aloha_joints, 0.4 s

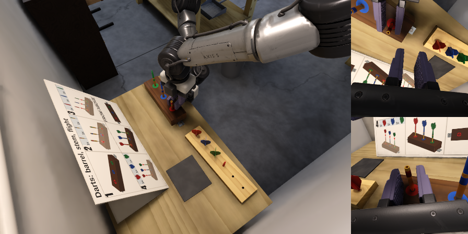R joints 32 -7 -83 58 -74 -50 -66, 509 188 70, 91 40 0, 40 -91 0, 24. L joints 93 41 -123 101 86 -59 -97, 507 236 165, 0 0 -100, -40 92 0, 20. Torso joints 611. Camera 687 592 702, -21 -47 -86, -86 50 -6
[1.618, 0.721, -2.141, 1.755, 1.505, -1.031, -1.694, 0.22, 0.550, -0.115, -1.450, 1.012, -1.293, -0.867, -1.144, 0.26, 0.611]

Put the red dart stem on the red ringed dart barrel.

[1.568, 0.896, -2.147, 1.724, 1.477, -0.996, -1.107, 0.22, 0.565, -0.132, -1.449, 0.978, -1.290, -0.855, -1.130, 0.26, 0.609]
